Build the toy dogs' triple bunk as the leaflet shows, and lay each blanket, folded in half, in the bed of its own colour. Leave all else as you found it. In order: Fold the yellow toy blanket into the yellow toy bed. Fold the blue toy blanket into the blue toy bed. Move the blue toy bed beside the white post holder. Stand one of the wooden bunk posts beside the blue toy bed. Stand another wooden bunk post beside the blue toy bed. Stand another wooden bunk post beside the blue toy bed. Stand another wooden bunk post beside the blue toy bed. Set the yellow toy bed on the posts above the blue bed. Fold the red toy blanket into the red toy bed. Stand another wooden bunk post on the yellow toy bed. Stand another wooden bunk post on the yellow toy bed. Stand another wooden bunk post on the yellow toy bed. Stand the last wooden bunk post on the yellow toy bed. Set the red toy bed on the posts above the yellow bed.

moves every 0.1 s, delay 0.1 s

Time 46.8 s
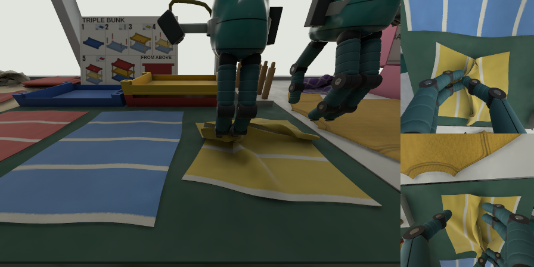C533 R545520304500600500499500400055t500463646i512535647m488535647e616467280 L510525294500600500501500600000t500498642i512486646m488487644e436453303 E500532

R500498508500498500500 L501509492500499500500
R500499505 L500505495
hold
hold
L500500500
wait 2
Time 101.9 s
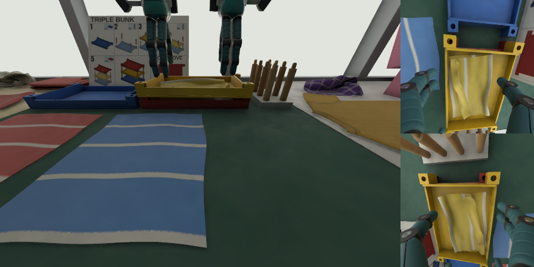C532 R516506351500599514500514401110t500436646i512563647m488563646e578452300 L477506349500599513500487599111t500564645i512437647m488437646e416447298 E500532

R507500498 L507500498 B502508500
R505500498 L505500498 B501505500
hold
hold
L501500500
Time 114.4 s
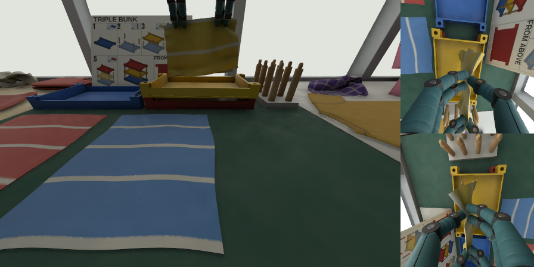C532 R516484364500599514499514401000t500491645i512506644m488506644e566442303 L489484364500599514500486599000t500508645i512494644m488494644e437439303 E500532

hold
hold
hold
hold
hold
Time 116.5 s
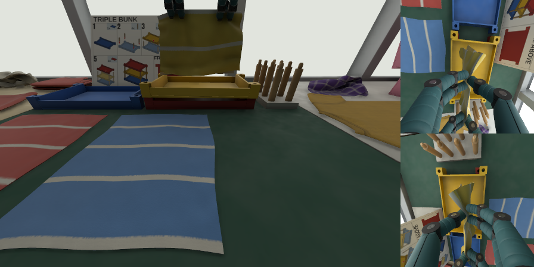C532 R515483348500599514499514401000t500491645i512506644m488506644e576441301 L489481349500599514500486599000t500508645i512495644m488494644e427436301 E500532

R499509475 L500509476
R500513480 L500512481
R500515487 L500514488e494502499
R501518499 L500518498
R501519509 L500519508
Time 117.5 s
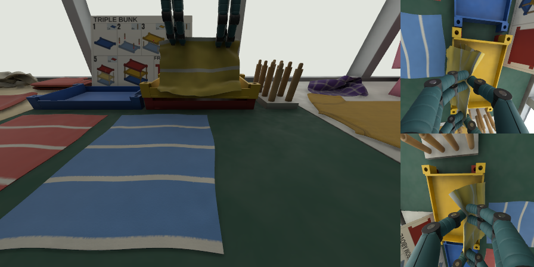C532 R515496347500599515499515401000t500491645i512506644m488506644e580448301 L489494349500599515500485599000t500508645i512495644m488494644e424441302 E500532

R500511517503500500500 L500512517503500500500
R500513515503500500500 L500513515503500500500
R500514513 L500513514503500500500
R501514512502500500500 L500514512
R501513511502500500500 L500513510502500500500
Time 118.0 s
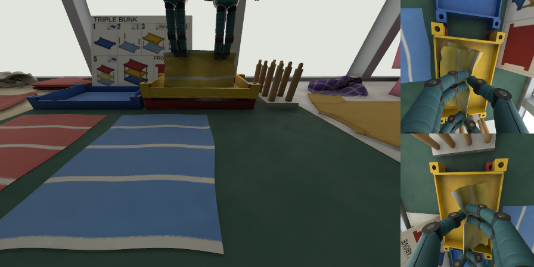C532 R515503356500598519499519402000t500491645i512506644m488506644e576452303 L489501358500598519501481598000t500508645i512495644m488494644e427446303 E500532

R500508506 L500508506
R500502502501500500500
hold
hold
hold
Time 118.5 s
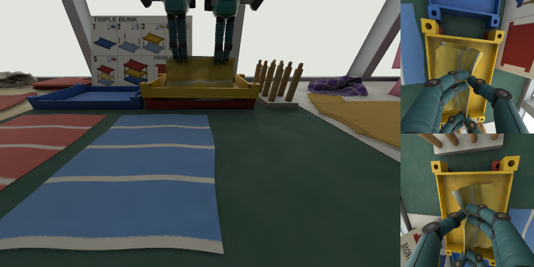C532 R516506359500598521499521402000t500491645i512506644m488506644e576454303 L489504360500598521501479598000t500508645i512495644m488494644e428448304 E500532

hold
R500504503 L500504504
R501508507 L501509507
R501511510 L501512509
R501511511 L501512511
R501512511 L501513512
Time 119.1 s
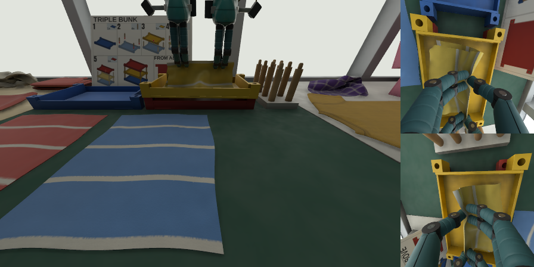C532 R516510362500598521499521402000t500491645i512506644m488506644e574455303 L489507363500598520501480598000t500508645i512495644m488494644e430450305 E500532

R502512511 L501513512
R502512512 L501514512
R501512512 L501514512
R500512511 L501513512
R501511510 L501512512
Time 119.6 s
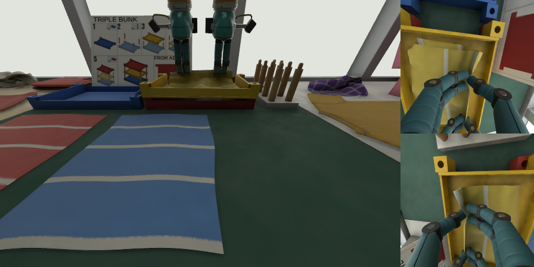C532 R516516368500598520499520402000t500491645i512506644m488506644e570459304 L490515370500598520501480598000t500508645i512495644m488494644e436455306 E500532

R502509509 L501511511
R501508508 L501510509
hold
R500501501 L499501501501500500500
hold
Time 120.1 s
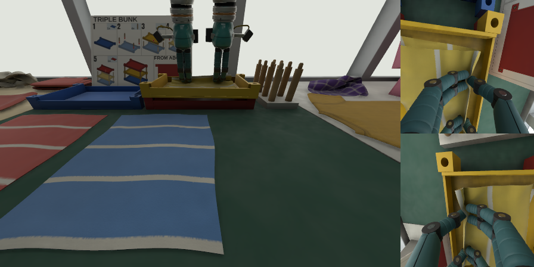C532 R517520372500598521499521402000t500491645i512506644m488506644e567462305 L490520374500598520501480598000t500508645i512495644m488494644e441458306 E500532

R500500500
Rt500493501i500509503m500509503 Lt500507500i500491502m500492502
Rt500489501i500514503m500514503 Lt500512501i500486503m500486503
Rt500488501i500514503 Lt500512501m500486503
Rt500495500i500506501m500506501 Lt500505501i500494501m500493501
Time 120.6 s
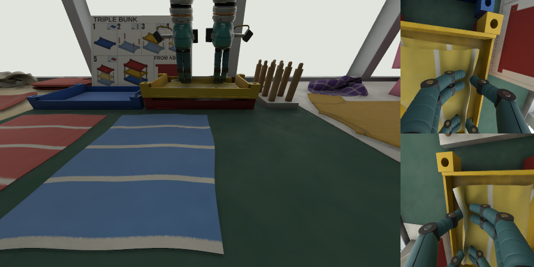C532 R517520372500598521499521402014t500484646i512515647m488515647e567462305 L490520374500598521501479598013t500516645i512486646m488486647e440458306 E500532

Rt500500499i500500499m500500499 Li500499500m500499500
Ri500498499m500498499 Lt500499500
Rt500501500
R500499500
L501499501
hold
R500499500 L500499500
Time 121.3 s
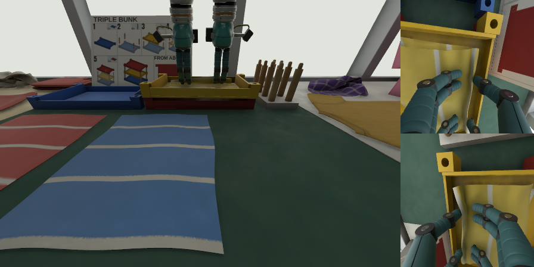C532 R517520372500598521499521402018t500481645i512517646m488517646e567461305 L490519374500598521501479598019t500519646i512482647m488482647e441458306 E500532

hold
hold
hold
R500494500 L500493499
R500487499 L500486498
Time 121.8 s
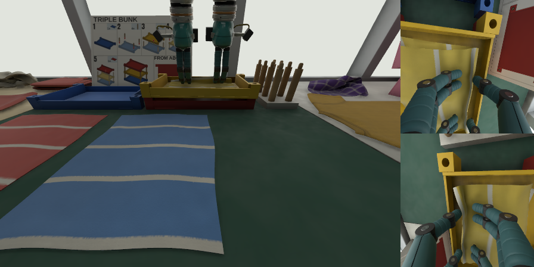C532 R517519372500598521499521402018t500481646i512517646m488517646e567461305 L490519374500598521501479598019t500519646i512482647m488482647e441458306 E500532

R500483497 L500483498
R500483496499500500500 L500484496499500500500
R500482495 L499483494498500500500
R501482494499500500500 L498483492
R501483493498500500500 L496484490499500500500
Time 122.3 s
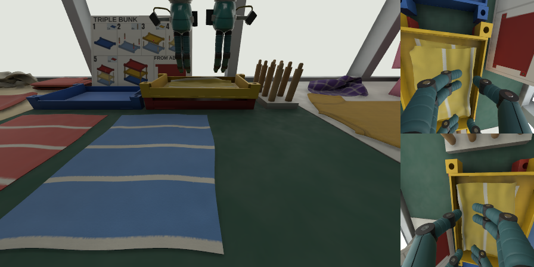C532 R517510370500598520499520402018t500481646i512517646m488517646e568457304 L490509372500598520501480598019t500519646i512482647m488482647e439453306 E500532

R501484493 L496485489498500500500
R501486492499500500500 L495487489
R501489493499500500500 L496490490
R501494495 L497494494499500500500
R500498498499500500500 L500498498
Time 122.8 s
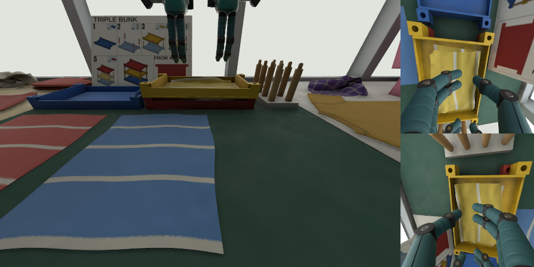C532 R518502366500598518499518402018t500481646i512517646m488517646e570453304 L488502366500598518501482598019t500519646i512482647m488482647e433449305 E500532

hold
hold
R496500487499500500500t500496500i500505500m500505500 L495500487499500500500t500503500i500497500m500497500
R491501474498500500500t500487500i500513500m500513500 L491501473498500500500t500512500i500488500m500488500
R489501467497500500500t500488500 L489501466497500500500t500512500i500488500
